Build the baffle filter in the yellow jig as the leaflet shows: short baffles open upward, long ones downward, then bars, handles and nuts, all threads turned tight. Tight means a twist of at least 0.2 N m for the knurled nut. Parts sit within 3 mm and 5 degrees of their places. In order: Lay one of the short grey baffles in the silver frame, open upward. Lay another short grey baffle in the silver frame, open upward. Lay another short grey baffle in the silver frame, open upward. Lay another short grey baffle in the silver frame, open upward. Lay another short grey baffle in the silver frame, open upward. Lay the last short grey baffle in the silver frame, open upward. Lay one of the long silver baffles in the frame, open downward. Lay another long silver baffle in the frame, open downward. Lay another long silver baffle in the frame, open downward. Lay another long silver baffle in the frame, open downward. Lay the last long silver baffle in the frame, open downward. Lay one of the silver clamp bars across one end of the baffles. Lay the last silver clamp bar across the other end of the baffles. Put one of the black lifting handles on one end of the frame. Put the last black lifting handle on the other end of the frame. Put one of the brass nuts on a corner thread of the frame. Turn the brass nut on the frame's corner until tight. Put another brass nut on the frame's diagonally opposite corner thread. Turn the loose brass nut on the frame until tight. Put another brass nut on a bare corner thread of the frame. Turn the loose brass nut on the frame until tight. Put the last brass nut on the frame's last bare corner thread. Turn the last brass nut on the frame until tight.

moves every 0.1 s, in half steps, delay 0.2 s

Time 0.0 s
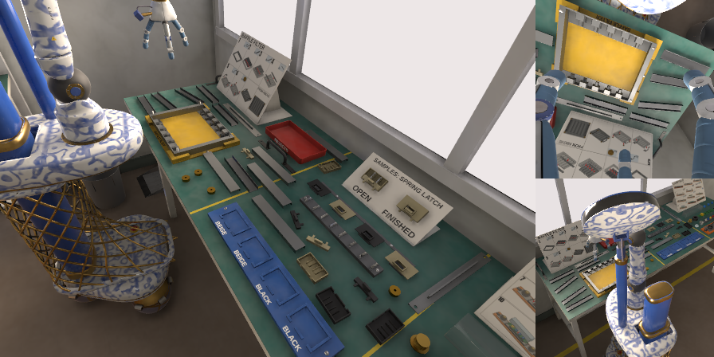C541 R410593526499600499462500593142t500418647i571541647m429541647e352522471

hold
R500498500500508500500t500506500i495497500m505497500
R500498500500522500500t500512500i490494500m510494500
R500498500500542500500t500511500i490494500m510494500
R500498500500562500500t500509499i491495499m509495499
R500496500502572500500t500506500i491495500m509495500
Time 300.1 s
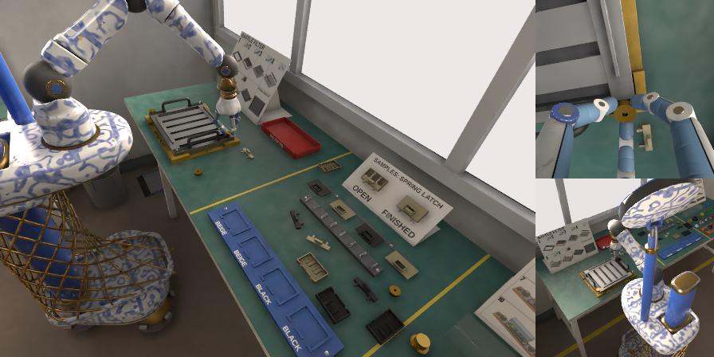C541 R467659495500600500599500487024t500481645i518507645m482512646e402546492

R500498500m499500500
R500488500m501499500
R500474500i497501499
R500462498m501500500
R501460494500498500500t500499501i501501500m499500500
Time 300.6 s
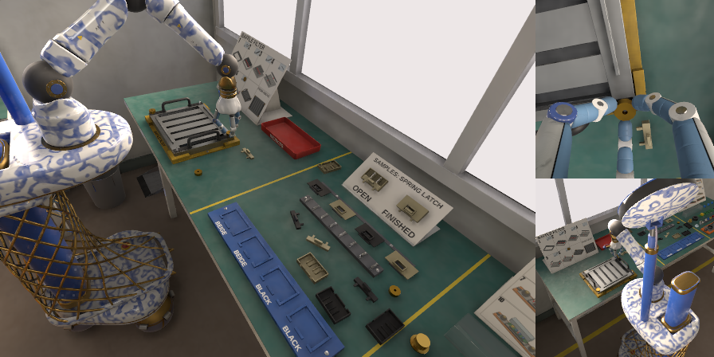C541 R467656495500600500599500487024t500481644i517508645m481511646e402545492

R505472467500488500500t500497501i503502501
R508486432500476500500t500497502i504502502m498500501e509482468
R495494402500466500500t500497502i503502502
R472496389500460500500t500498501m499501501
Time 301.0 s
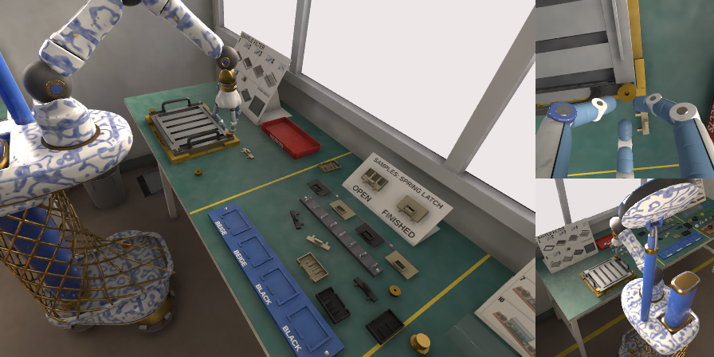C541 R468650488500600500600500495027t500478646i518510645m481511646e401541487

R450498386498456500500
R436500391498456500500i501501500
R427504398498456500500
R426510402498458502500
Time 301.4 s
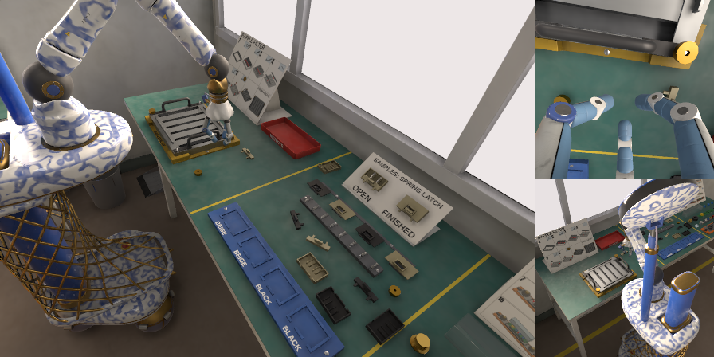C541 R459650465501600501597499526031t500477647i520511647m480512647e400531474

R434528415498464502500
R449546435498472502500
R470548462498482502500
R487540484
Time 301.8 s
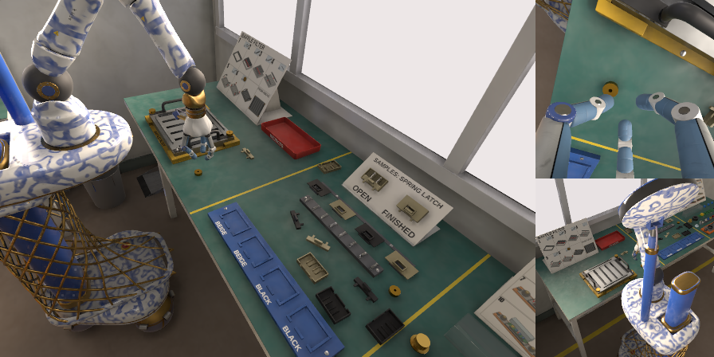C541 R445656448500600501586499550031t500476647i521512646m480512647e400527461

R497522494
R500508498
hold
hold
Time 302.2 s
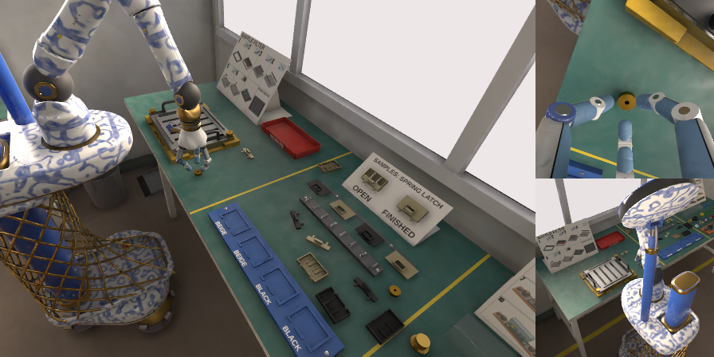C541 R443661445500600500585500553031t500476647i521512647m480512647e404529459

R502516502
R507532503
R506538501
R502530502
R498516500500500498500
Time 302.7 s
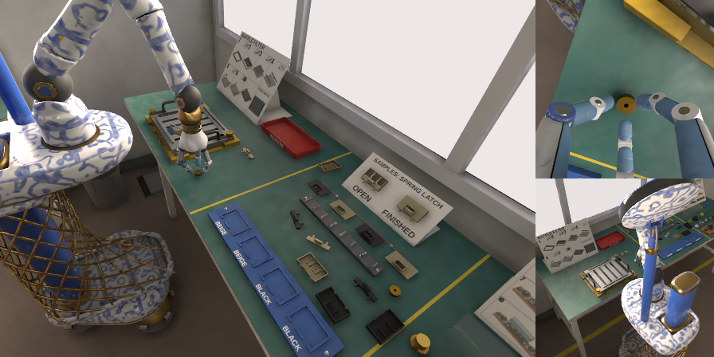C541 R444666446499600500585500553031t500476647i521512647m480512647e408532459

R500506500e503504506
hold
Rt500499500m499500500
Rt500502500i498499500m502498500
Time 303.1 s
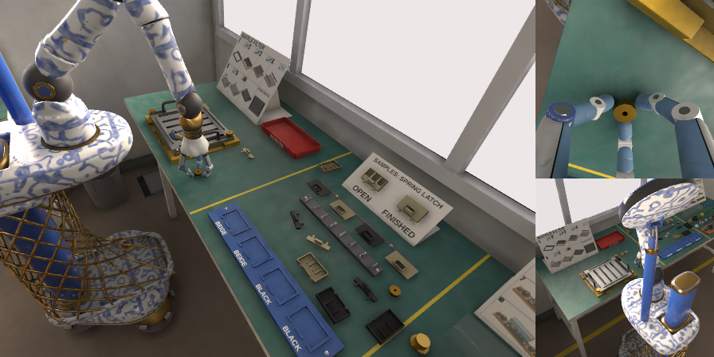C541 R444668446500600500585500553031t500477646i521512646m480512647e409534460

Rt500504500i496498500m504497500
hold
Rt500505500i496498500m505497500
Rt500505500i496498500m505497500
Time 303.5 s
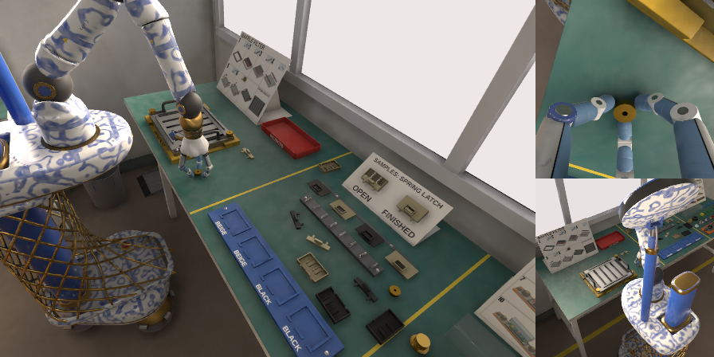C541 R444668446500600500585500553027t500478646i519511646m482511647e409534460

Rt500501500i499500500m501499500
Rt500505497i493496496m507496496
Rt500510495i487493493m513493492
R500500500t500513494i484491491m517491490
R500484500
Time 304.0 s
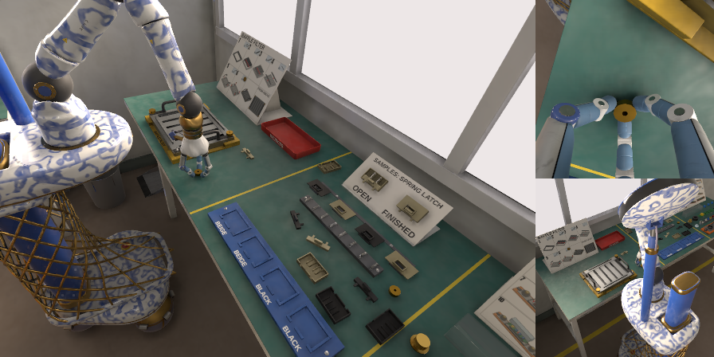C541 R444668446500600500585500553022t500480646i516509646m484509646e409534460

R500466500m515492492
R498452500t500511495
R498446500
R500440500
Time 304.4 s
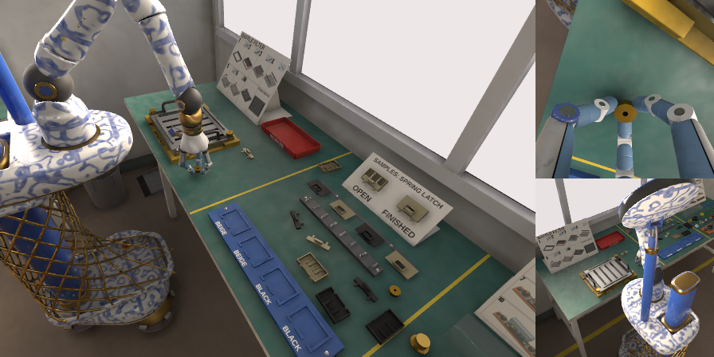C541 R444663446500600500585500553020t500482646i516509646m485508646e405530460

R501436504500498500500
R496438527500488500500
R491446556500476502500
R486464593498462502500
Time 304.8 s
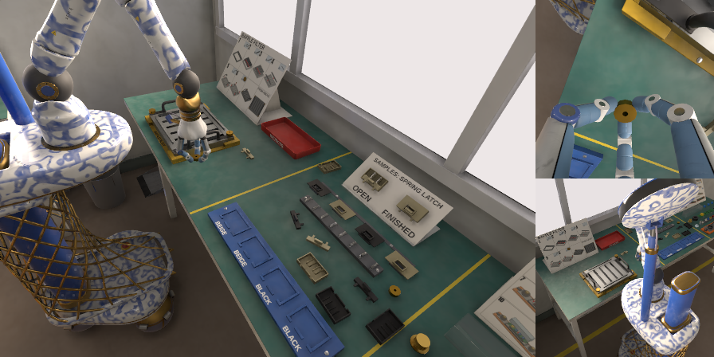C541 R444650448501600500583499556020t500482646i516509646m485508646e395523461

R484482620498450500500
R480494633500444500500
R478498633502444500500
R478500633502444502500
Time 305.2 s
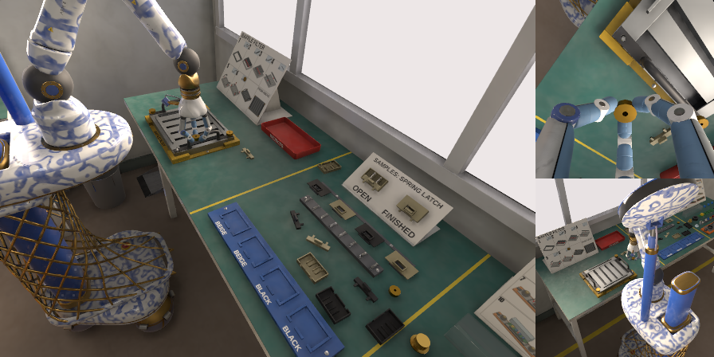C541 R441645471500600499560500580020t500482646i516509646m485508646e387521467

R480500633500444502500e489514548
R480500633500444500500e490516550
R479500635502444500500e493520548
R478500633502444500500
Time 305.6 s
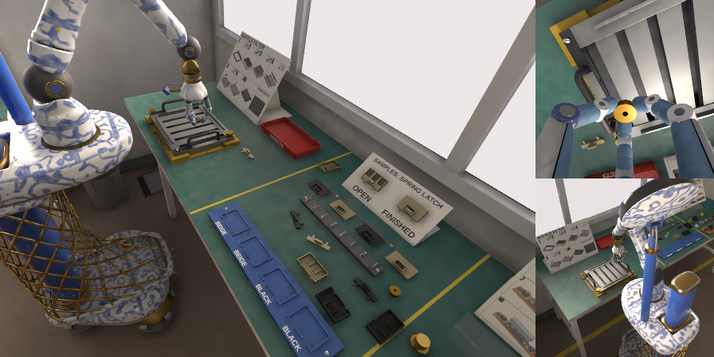C541 R437645495500600499528501596020t500482646i516509646m485508646e385522474

R480500633502444500500
R478500633502444500500
R478500631502446500500
R480500631502446500500
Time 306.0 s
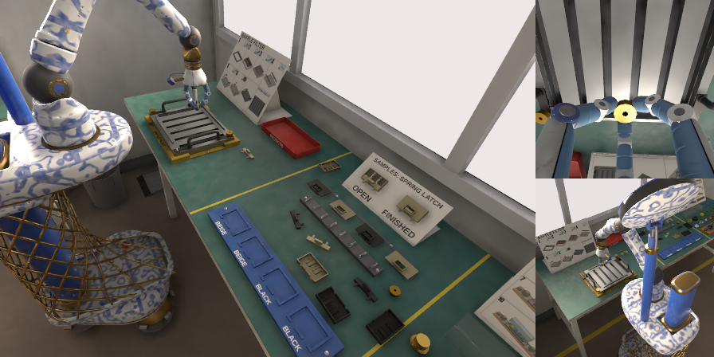C541 R432645523500600499487501599020t500482646i516509646m485508646e384527485

R482504628502446500500
R483516608502454500500
R487530583502464500500
R495538545502480500500
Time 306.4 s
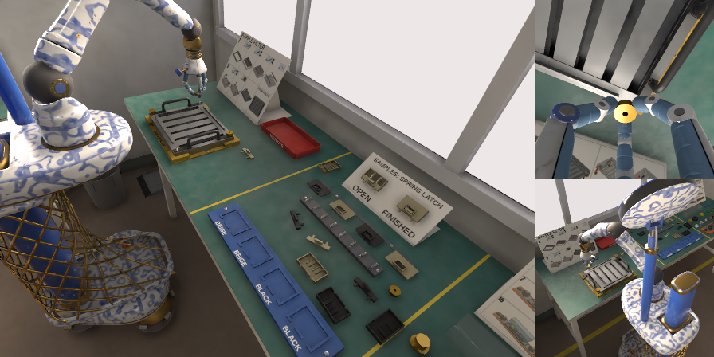C541 R428645550500600499450501586020t500482646i516509646m485508646e386537496

R498538514
R502524498
R502508498
hold
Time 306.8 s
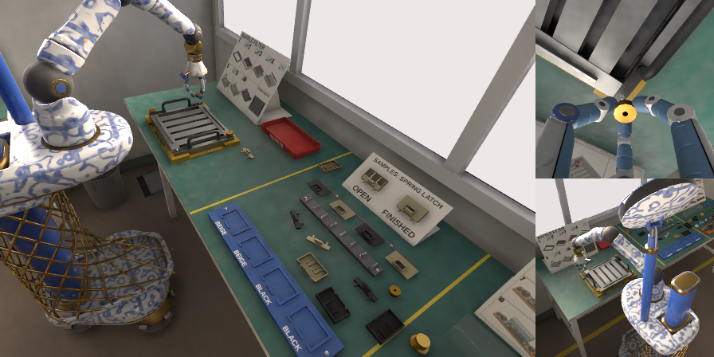C541 R427653558500600499439500579020t500482646i516509646m485508646e388545503

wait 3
Ri485490492m515493493
R500498498
hold
hold
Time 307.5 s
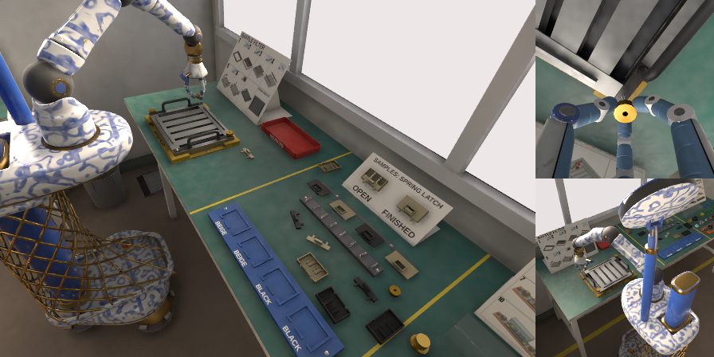C541 R427653558500600500440500580020t500481646i516509646m485509646e388545503

hold
R504506497e495502505
R503512495
R501512496i484492491m515492492
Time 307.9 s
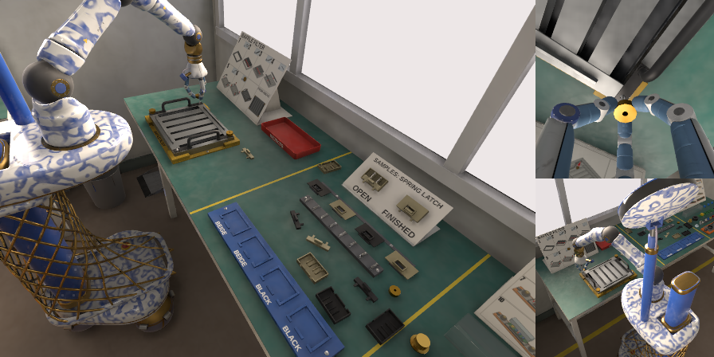C541 R427653558500600500440500580020t500481646i517509646m485509646e388545502

R502510498
R500506498
R500504500
R500504500
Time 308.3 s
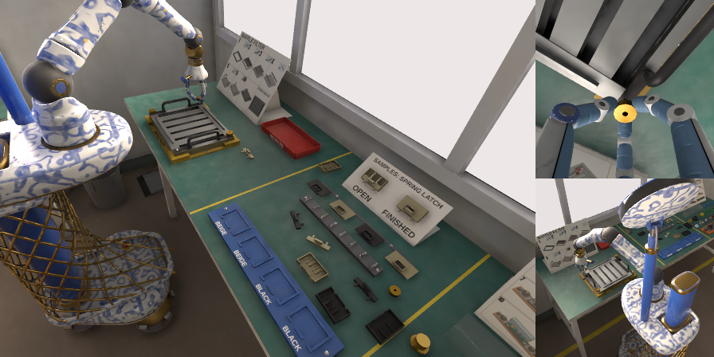C541 R427656557500600500440500580020t500481646i516509646m485509646e388546503

R500506500
R500506500
R500508500
R500512500
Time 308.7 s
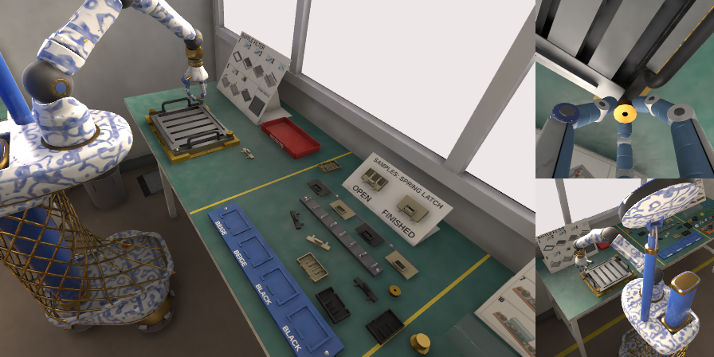C541 R427657557500600500440500580020t500481646i516509646m485509646e388547504

R500514500500508500500
R500514498500550500500
R500514498500594500500i484492492m514494493
R500512498500618502500
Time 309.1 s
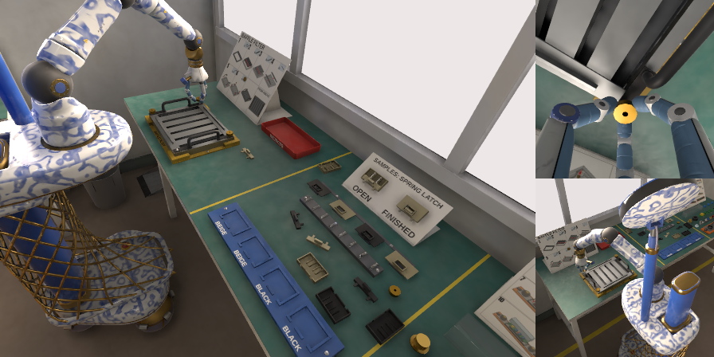C541 R427657557500600500451500587020t500482646i517509645m486508645e387547504

R500510498500622502500
R497502496500622502500m516492492
R498502498500622500500
R498502498500624500500e463512524
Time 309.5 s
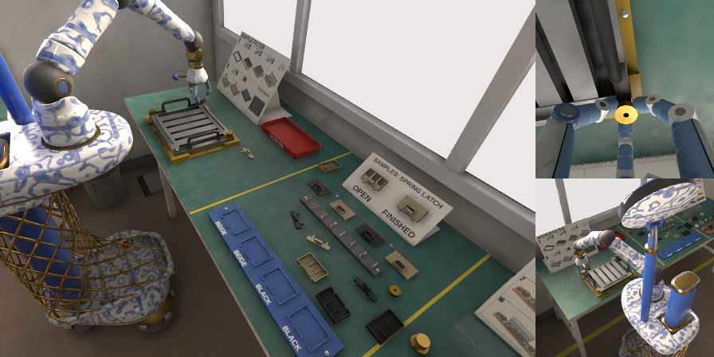C541 R427659557500600500534500594020t500483645i516510645m485510646e382549508

R498502498500624500500
R498502498500624502500
R500502498500622502500
R498502498500622500500
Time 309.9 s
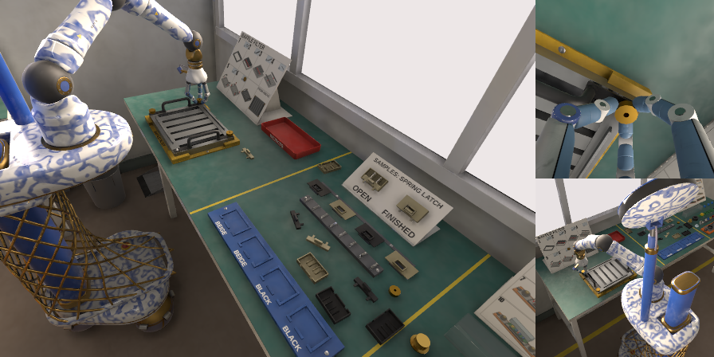C541 R427659557500600500591500542020t500483645i516510646m485510646e377551512

R498502498500624500500e467520521
R498502498500624500500i483492492m514490492
R498502498500614500500
R500502498500574500500
